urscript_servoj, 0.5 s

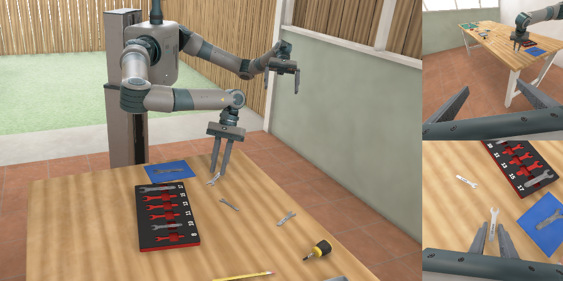R joints 78 68 -85 107 67 -103 -45, 528 -549 27, -6 -41 -91, -99 14 0, 27. L joints 58 28 -39 98 -90 73 -20, 663 12 188, 13 -83 -53, -97 -22 10, 128. Torso joints 617. Camera 820 -1690 692, -25 87 -42, 96 29 4
servoj([1.3587, 1.1883, -1.4805, 1.8628, 1.1620, -1.8022, -0.7781]) # right
rq_move(201) # right
servoj([1.0206, 0.4941, -0.6848, 1.7182, -1.5656, 1.2757, -0.3573]) # left
rq_move(0) # left
set_torso([0.617])

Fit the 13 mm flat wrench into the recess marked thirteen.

servoj([1.3423, 1.1855, -1.4853, 1.8621, 1.1524, -1.7870, -0.7690]) # right
